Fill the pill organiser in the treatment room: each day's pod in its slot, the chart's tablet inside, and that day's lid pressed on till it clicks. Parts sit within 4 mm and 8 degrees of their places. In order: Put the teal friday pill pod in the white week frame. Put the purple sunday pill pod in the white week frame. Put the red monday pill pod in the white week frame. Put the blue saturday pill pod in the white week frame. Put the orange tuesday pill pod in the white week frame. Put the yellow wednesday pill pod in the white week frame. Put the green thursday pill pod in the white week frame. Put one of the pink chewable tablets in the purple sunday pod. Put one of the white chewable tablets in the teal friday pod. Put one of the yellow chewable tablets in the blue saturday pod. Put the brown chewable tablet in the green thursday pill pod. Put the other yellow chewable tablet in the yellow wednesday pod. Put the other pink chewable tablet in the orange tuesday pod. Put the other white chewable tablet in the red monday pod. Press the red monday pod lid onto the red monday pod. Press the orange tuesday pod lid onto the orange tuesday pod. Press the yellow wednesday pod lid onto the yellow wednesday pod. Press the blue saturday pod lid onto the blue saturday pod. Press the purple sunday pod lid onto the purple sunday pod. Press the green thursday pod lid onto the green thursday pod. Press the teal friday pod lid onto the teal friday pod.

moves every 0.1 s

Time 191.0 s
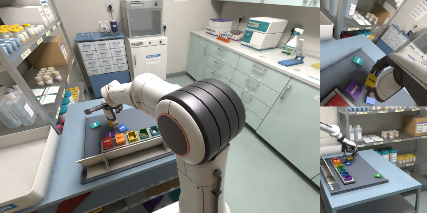C539 R438643388500600500450500587047t522533676i533602678m509602678r486559580l469559573e516539285

R540483472500507500500
R541486471499507499500r499502499
R540490472499507499500
R538495473499507499500
R531503479499506498500
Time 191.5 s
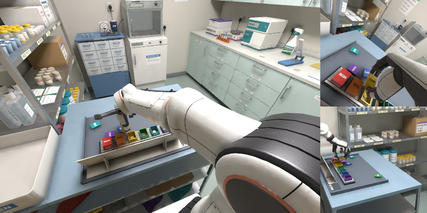C539 R458637373499600501462499593047t522533676i533602678m509602678r485561580l469559573e531537263

R521511486499504498500
R511512493
R505507497499501499500
hold
hold
